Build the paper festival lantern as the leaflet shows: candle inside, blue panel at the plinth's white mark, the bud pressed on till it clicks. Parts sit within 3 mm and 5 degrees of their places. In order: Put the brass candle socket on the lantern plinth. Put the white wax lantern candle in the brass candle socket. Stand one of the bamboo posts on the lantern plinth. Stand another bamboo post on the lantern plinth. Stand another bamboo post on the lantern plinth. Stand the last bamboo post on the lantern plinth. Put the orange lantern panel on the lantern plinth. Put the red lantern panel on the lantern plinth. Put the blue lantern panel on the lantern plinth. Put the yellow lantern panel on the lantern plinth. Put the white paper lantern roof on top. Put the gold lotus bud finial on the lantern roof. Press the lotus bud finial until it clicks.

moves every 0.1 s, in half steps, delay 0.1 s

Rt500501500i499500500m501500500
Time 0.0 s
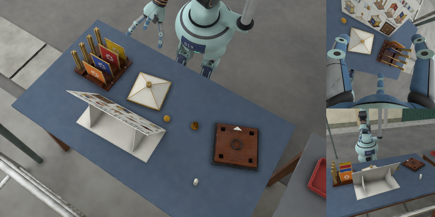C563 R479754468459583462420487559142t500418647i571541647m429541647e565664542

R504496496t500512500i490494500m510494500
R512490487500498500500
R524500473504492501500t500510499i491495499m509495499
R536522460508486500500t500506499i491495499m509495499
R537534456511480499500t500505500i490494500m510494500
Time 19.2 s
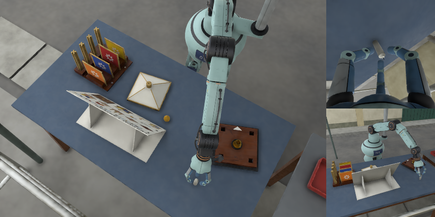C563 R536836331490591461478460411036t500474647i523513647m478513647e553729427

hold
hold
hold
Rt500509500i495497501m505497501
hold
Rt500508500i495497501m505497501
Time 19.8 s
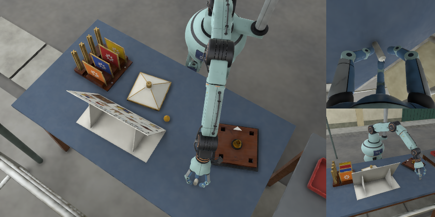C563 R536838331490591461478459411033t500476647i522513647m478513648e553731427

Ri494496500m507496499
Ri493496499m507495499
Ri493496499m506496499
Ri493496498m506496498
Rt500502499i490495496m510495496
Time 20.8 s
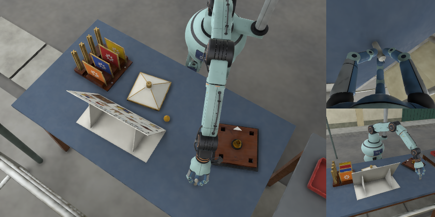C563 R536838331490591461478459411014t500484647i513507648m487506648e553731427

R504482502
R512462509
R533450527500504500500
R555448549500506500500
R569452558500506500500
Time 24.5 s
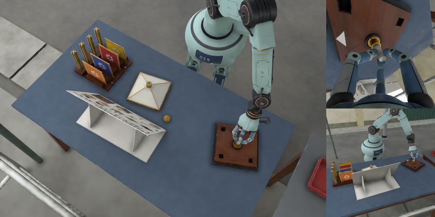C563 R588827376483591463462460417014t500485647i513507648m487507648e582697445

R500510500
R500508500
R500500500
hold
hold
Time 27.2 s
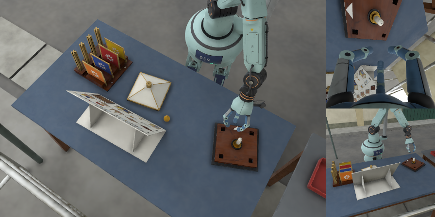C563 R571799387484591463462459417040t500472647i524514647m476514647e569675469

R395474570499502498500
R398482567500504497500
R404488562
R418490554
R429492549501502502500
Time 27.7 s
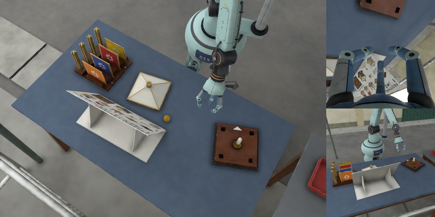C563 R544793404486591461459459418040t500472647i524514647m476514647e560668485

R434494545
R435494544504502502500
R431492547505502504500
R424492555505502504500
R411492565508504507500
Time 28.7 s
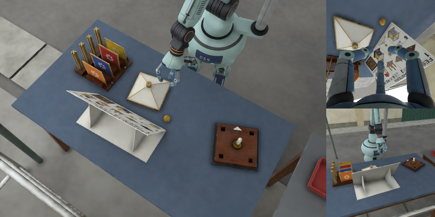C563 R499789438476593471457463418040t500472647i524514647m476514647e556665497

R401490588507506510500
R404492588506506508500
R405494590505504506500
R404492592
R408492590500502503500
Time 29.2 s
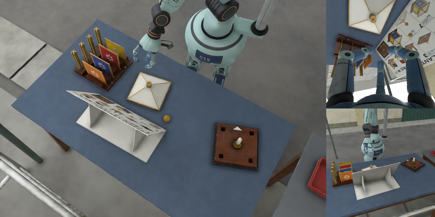C563 R472786461469592476456463418040t500472647i524514647m476514647e548666498

R409492592497502500500
R407492596495502496500
R408492594494502495500
R409492592492500493500
R410492593491500492500
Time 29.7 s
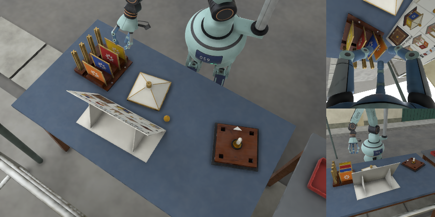C563 R447783486472591471454461420040t500472647i524514647m476514647e530671504

R410496593492502493500
R408500594494502495500
R408506594495502496500
R412516592
R421528582
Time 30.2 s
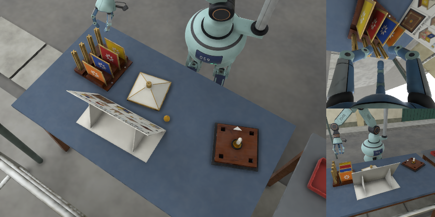C563 R422783512477591465451458423040t500472647i524514647m476514647e508684518

R437538565
R459548541
R477550520
R492540506
R498524501
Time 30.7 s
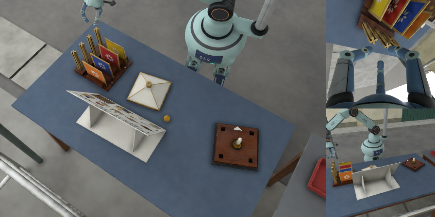C563 R409794524477591465451458424040t500472647i524514647m476514647e497695524

R502510499500500500500
hold
R500500500
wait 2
R504514499500502500500
R510530497498504501500
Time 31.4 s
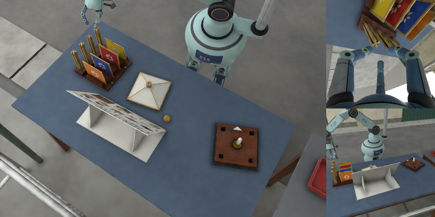C563 R409797525477591465451458424040t500472647i524514647m476514647e496696524

R510544497498504501500
R507552500
R503552500
R500542500
R500526500
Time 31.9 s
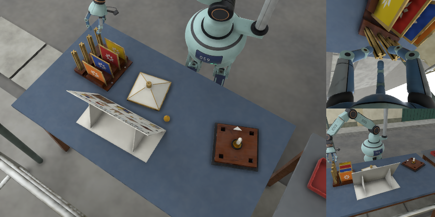C563 R411810524476590465450457425040t500472647i524514647m476514647e493701525

R500516500
hold
hold
hold
Rt500509500i493496501m507496501
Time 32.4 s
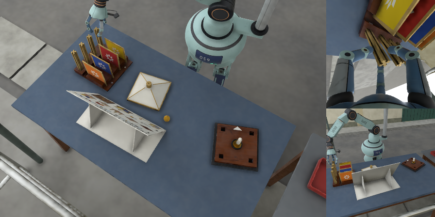C563 R411813524476590465450457425040t500472647i524514647m476514647e492702525

hold
Ri492495500m508495500
Ri492495499m508495499
Rm506497499
Ri490495497m509495497
Rt500502499i487494495m513494495
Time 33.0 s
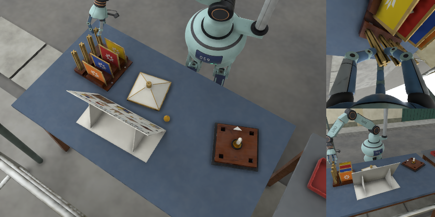C563 R411813524476590465450457425022t500480647i516508648m484508648e492702525

R500502500t500503499i485494494m515494494
Rt500505498i483495492m517495492
Rt500506497i482497492m517497492
Rt500507497i482498492m518498492
hold
R500498500
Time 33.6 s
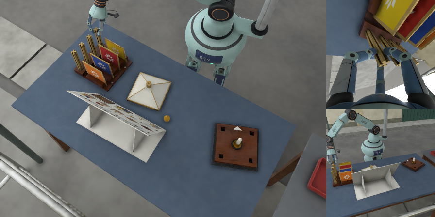C563 R411813524476590465450457425020t500481646i515508648m485508648e492702525

R500478500
R500454500
R501434502
R503420500
R500398500
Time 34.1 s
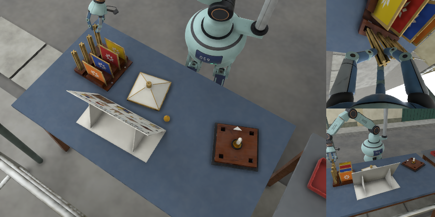C563 R412802524476590465450457425019t500482646i515509648m485509648e497695524

R500380497
R512378489500498500500
R528382477500496500500
R552410453502494499500
R574440432502494499500
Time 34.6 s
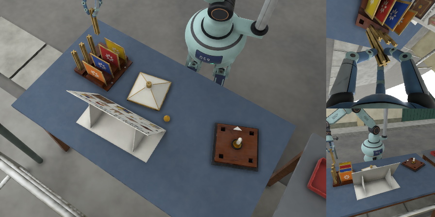C563 R414773522476590465451457424019t500482646i515509648m485509648e508684521

R587466419499494498500
R593490414499494498500
R596504412499492498500
R597508412499492498500
R596508415499492498500
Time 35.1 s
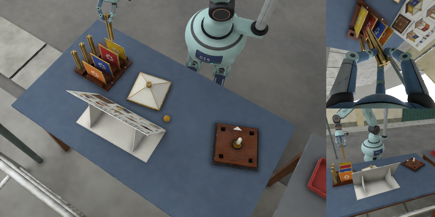C563 R438765501478591464455458421019t500482646i515509648m485509648e530671510

R596510415499492498500
R593510414500494497500
R593508414500494497500
R596508415499492498500
R595508416499492498500
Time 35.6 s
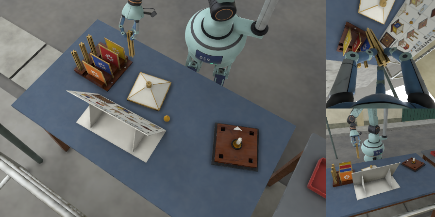C563 R467767475480591463460458418019t500482646i515509648m485509648e555664504

R593508414499492498500
R593508414499494498500
R593508414499494498500
R596508412499492498500
R595508413499492498500
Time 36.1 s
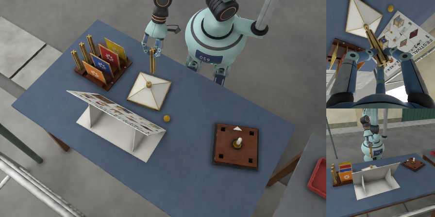C563 R493770452483591462465458416019t500482646i515509648m485509648e569663508

R593506414499494498500
R593506414499494498500
R592508416499492498500
R587508419498492497500
R584506419498494497500
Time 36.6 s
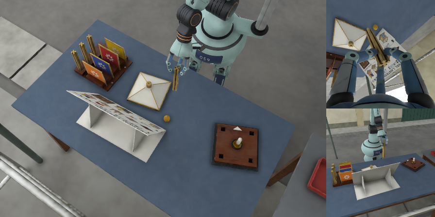C563 R516772431485591462470459414019t500482646i515509648m485509648e568662511

R584506419499494498500
R589506418499494498500
R590506417499494498500
R594508412499492498500
R594508409499492498500
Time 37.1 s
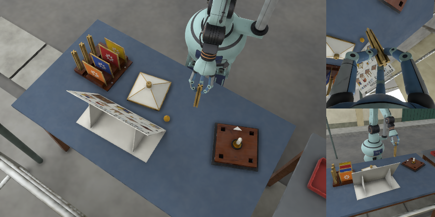C563 R540774410487591461474459413019t500482646i515509648m485509648e564663502

R595508410499494498500
R597508409499494498500
R597508409497492500500
R595510410497492500500
R595510410499494498500
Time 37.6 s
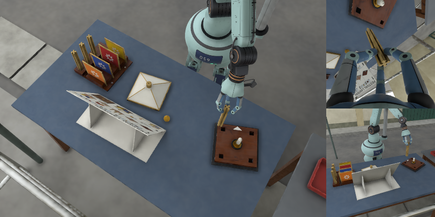C563 R569776384490591460480459411019t500482646i515509648m485509648e568670479

R594510412499494498500
R594514412499494498500
R592528416499494498500
R585544421
R561568441497496500500
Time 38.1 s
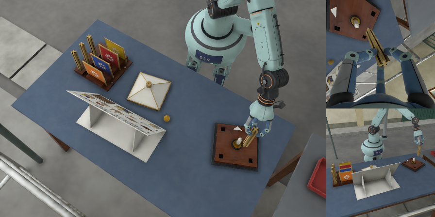C563 R595781361493591460484459410019t500482646i515509648m485509648e579684457

R533586467
R512582486
R499568496
R497548500
R498530501
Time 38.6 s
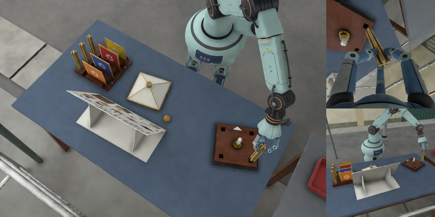C563 R602800355493591459485458410019t500482646i515509648m485509648e583693449

R500512500
hold
hold
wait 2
R500504500502500499500
R501508502503500500500
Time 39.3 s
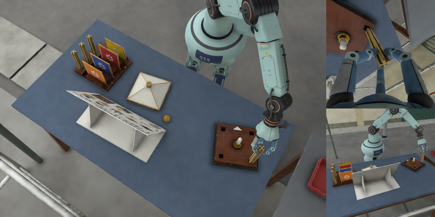C563 R602803355493591459485458410019t500482646i515509648m485509648e583694447

R502510503503500500500
R504510502
R501508502502500499500
R500504500
hold
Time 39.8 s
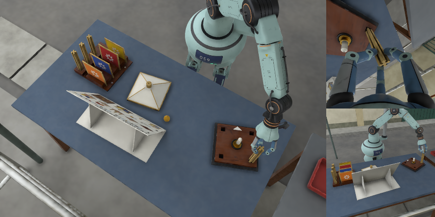C563 R602806355494592461485460410019t500482646i515509648m485509648e584695446

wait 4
R501500502
R501502502
R501506502
R501510502
R500510500
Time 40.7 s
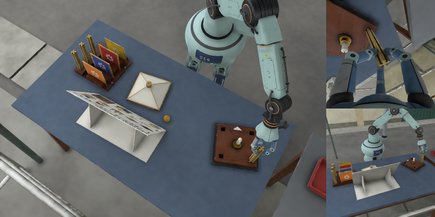C563 R602807356494592461485460409019t500482646i515509648m485509648e584696446

R500510500
R500512500
R500512500
R500512500
R500510500
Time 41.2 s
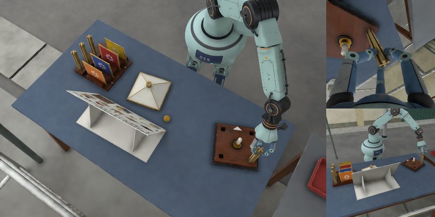C563 R602810356494592461485460409019t500482646i515509648m485509648e584698444

R500508500
R500504500
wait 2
Rt500499500i498499499m502499499
Rt500499500i499500500m501500500
Rt500498500i501501500m499501500
Rt500497500i503502500m497502500
Rt500491500i509506498m491506498
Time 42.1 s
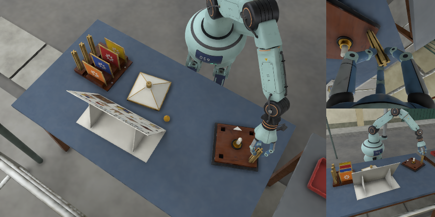C563 R602812356494592461485460409023t500481646i517509649m483509649e584698444

Ri510506498m490506498
Ri506504499m494504499
Rt500498501i501501500m498501500
R500494500i499500500m501500500
R500474500m501499500
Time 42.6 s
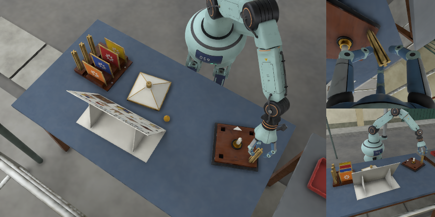C563 R602812356494592461485460409042t500472646i526515647m475515647e584698444

R497452502
R488438511501500502500
R471440524
R439454549
R413468568502502499500
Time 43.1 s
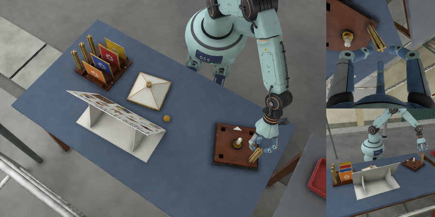C563 R598798359493592461486460409041t500472647i525515647m475514647e579687453

R401478578502504499500
R402488579500506500500
R400494580499506498500
R402494579499506498500
R400496580499508498500
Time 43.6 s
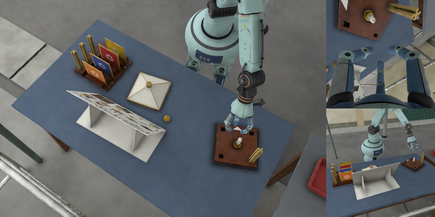C563 R571794380493591460481459411041t500472647i525515647m475514647e567675470

R400498580498508501500
R403498578498508501500
R403498578501508502500
R404498575502508503500
R405496574504508505500
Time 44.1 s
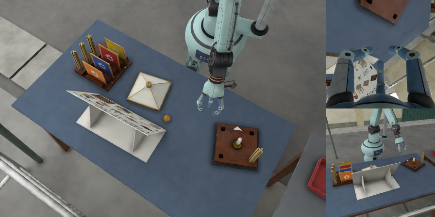C563 R544793402490591459475458413041t500472647i525515647m475514647e559668484

R402496576508508507500
R399496579509510508500
R399498576509510508500
R397498580509510508500
R397498580509510508500
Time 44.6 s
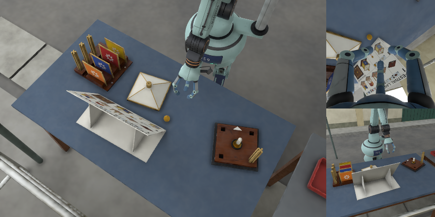C563 R517792423482592465470461413041t500472647i525515647m475514647e557666493

R399498579509510508500
R397500580509510508500
R397500580507510510500
R401500578504510509500
R402498576502508506500
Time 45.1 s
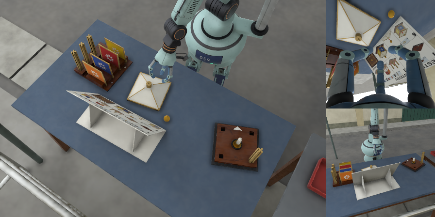C563 R493791442474592472466464413041t500472647i525515647m475514647e553666495

R402500576501508504500
R401500578498508501500
R399498579497508500500
R397498580496506498500
R397498580494506495500
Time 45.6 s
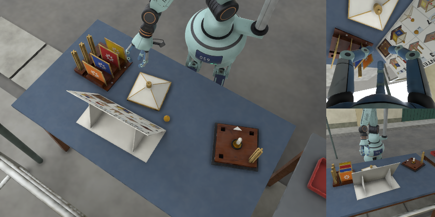C563 R466790463470591473460462416041t500472647i525515647m475514647e541668496

R399498579492506493500
R399498579492504493500
R399498579492506493500
R399500579494506495500
R400502580495506496500
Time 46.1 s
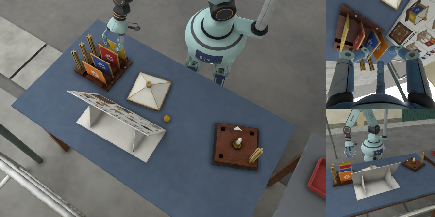C563 R438790484475591467454459421041t500472647i525515647m475514647e521676503

R400504580496504498500
R402506576497504500500
R412512569
R425518559
R444528545501502502500
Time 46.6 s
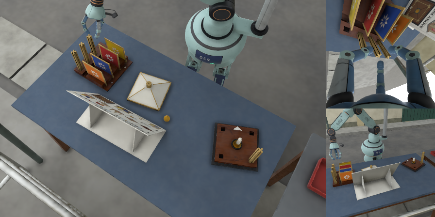C563 R409792507477591465450458424041t500472647i525515647m475514647e498694516

R466534528
R486530511500502503500
R496520501
hold
R502502499
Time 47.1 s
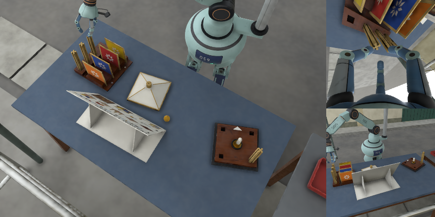C563 R403799512476590465449457425041t500472647i525515647m475514647e493699519

hold
R500500500
hold
hold
R500514500
R500528500
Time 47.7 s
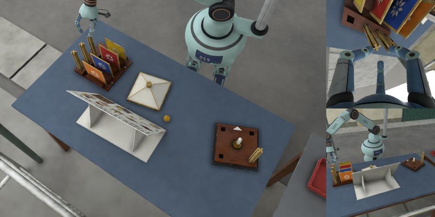C563 R403800512475590465450457425041t500472647i525515647m475514647e493700519

R500540500
R500546500
R500542500
R500536500
R500522500
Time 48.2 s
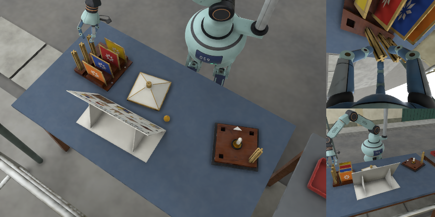C563 R403810512476590465449457425041t500472647i525515647m475514647e490704519

R500514500
hold
hold
hold
Rt500509500i493496501m507496501
hold
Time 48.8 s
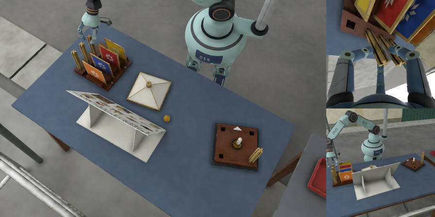C563 R403813512476590465449457425040t500472647i525514647m476514647e489706519

Ri492495500m508496500
Ri491495499m509495499
hold
Ri491495498m508496498
Rt500501499i490494496m512495495
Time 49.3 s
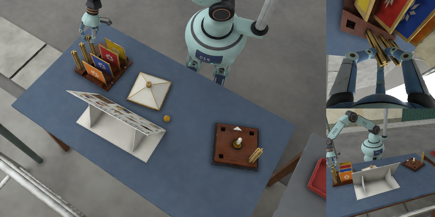C563 R403813512475590465449457425022t500480647i516509649m484508648e489706519

Rt500502498i490495496m515494493
Rt500504498m516495492
Rt500505498m517496492
Rt500506498m517497492
hold
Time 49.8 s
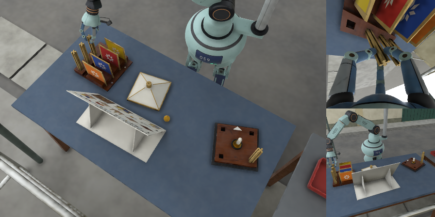C563 R403813512476590465449457425020t500481646i517507649m486508648e489706519

R500498500
R500478500
R500456500
R500436500
R500422500
